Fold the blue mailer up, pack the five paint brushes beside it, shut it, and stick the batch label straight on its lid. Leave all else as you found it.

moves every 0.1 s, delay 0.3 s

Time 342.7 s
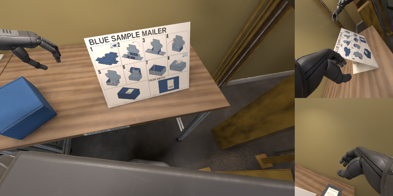C558 R556537391435570531486450586018t512524605i520555606m505554605r492533555l482532550e604539288 L425562323513598511424517438030t513482604i517439605m503439605r489439602l477437592e370553243 E506557

B505491503
hold
hold
hold
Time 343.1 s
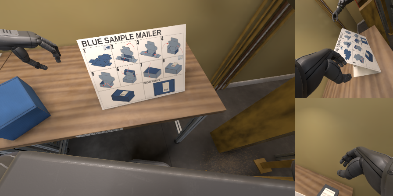C558 R556537391435570531486450586018t512524605i520555606m505554605r492533555l482532550e604539288 L425562323513598511424517438030t513482604i517439605m503439605r489439602l477437592e370553243 E506557

hold
hold
hold
hold
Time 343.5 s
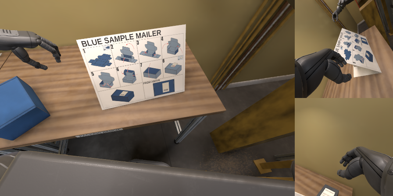C558 R556537391436570531486450586018t512524605i520555606m505554605r492533555l482532550e604539288 L425563323514598511424518438030t513482604i517439605m503439605r489439602l477437592e371553244 E506557

hold
hold
R502525497504499501500
R503552497507499503500
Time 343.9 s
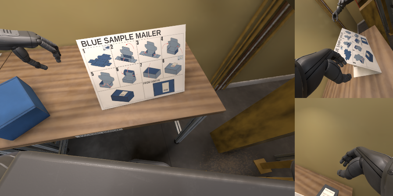C558 R556537391435570531486450586018t512524605i520555606m505554605r492533555l482532550e604539288 L425563323513598511424518438030t513482604i517439605m503439605r489439602l477437592e370553244 E506557

R505573496510498504500
R506577496510498504500
R505577496511498504500e498565491
R502576496511498504500e489567492
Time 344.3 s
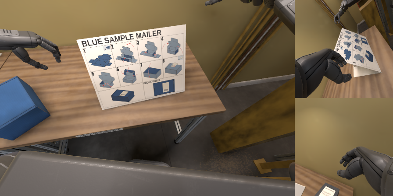C558 R556551390434566534486444582018t512524605i520555606m505554605r492533555l482532550e607550286 L425563323514598511424518438030t513482604i517439605m503439605r489439602l477437592e371553244 E506557

R498571497512499504500e481566493
R494566498513499504500e472566494
R491561499514500503500e464562496
R488558500514500503500
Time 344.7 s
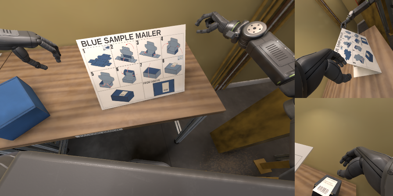C558 R557577390430559541487433574018t512524605i520555606m505554605r492533555l482532550e605573283 L425563323513598511424518438030t513482604i517439605m503439605r489439602l477437592e370553244 E506557

R484553502514501502500
R480547506513501502500e446534510
R472538513511501502500
R466529518508500502500
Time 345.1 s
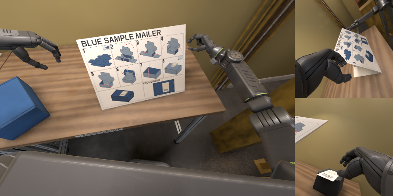C558 R553597390428549549489422562018t512524605i520555606m505554605r492533555l482532550e592592282 L425563323513598511424518438030t513482604i517439605m503439605r489439602l477437592e370553244 E506557

R472516514505500501500
R484507507
hold
R501499499
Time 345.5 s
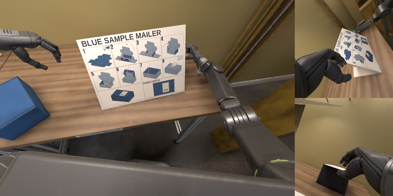C558 R544607395427541554491416553018t512524605i520555606m505554605r492533555l482532550e577597287 L425563323513598511424518438030t513482604i517439605m503439605r489439602l477437592e371553244 E506557

hold
hold
R493498504
R486498509
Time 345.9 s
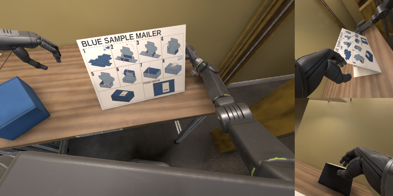C558 R542608397427541555491415552018t512524605i520555606m505554605r492533555l482532550e572595290 L425563323513598511424518438030t513482604i517439605m503439605r489439602l477437592e370553244 E506557

R482498512
R483499512
R489499507
hold
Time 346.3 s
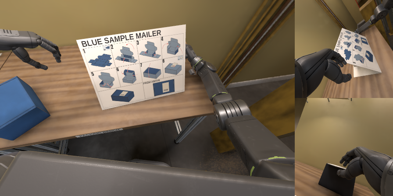C558 R539608399427541555491415552018t512524605i520555606m505554605r492533555l482532550e570594292 L425563323513598511424518438030t513482604i517439605m503439605r489439602l477437592e371553244 E506557

hold
Rt500504500i500497500m500498500
Rt500506500i500494500m500495500
Rt500506500
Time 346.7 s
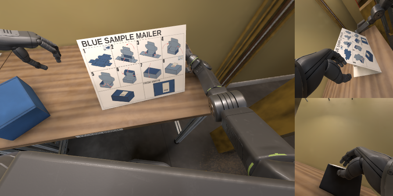C558 R535608401427541555491415552018t512524605i520555606m505554605r492533555l482532550e565587297 L425563323514598511424518438030t513482604i517439605m503439605r489439602l477437592e371553244 E506557

Rt500506500i500494500m500495500
Rt500506500i500494500m500495500
Rt500506500i500494500m500495500
Rt500502499m500499499
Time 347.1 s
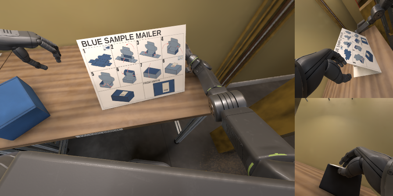C558 R535608401427541555491415552007t512530605i520549606m505549605r492533555l482532550e565587298 L425563323514598511424518438030t513482604i517439605m503439605r489439602l477437592e371553244 E506557

Rt501506497i499498498m500497498r500500499l501501499
Rt501507497r500500497l501500498
Rt501508498i499498499m500495499
Rl500500498
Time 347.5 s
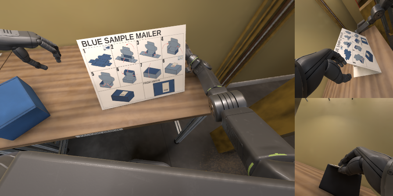C558 R535608402427541555491415552001t512532605i520543605m505548605r492534555l482533550e565587298 L425563323514598511424518438030t513482604i517439605m503439605r489439602l477437592e371553244 E506557

Rm500495498r500500498l500500498
Rr500500498
R500500499
Rr500501498l500501499
